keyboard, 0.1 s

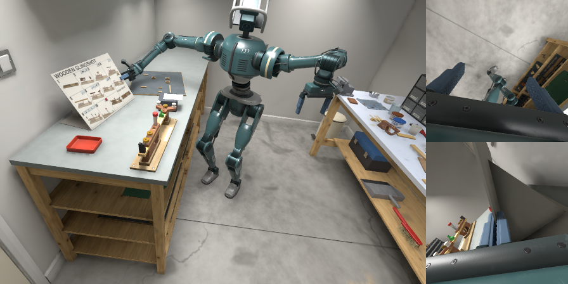R -517 562 1371, -24 -1 -97, -84 50 21, 3. L 473 422 878, 1 100 0, -98 1 -17, 110. Base. Camera 690, 6 58 81, 99 -10 0

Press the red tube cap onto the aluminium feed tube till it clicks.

R> d8 s4
